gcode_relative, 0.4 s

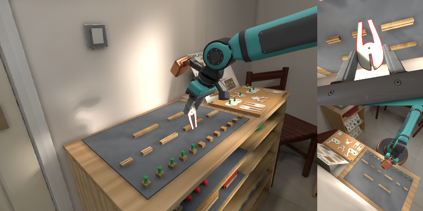R 549 181 120, 45 13 -88, -25 97 1, 48. Base. Camera 47 573 377, 83 -43 -35, -48 -88 -6

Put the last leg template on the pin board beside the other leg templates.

G91 G1 X9.8 Y-94.6 Z-2.3 A-1.2 B4.2 C0.2 S43.3
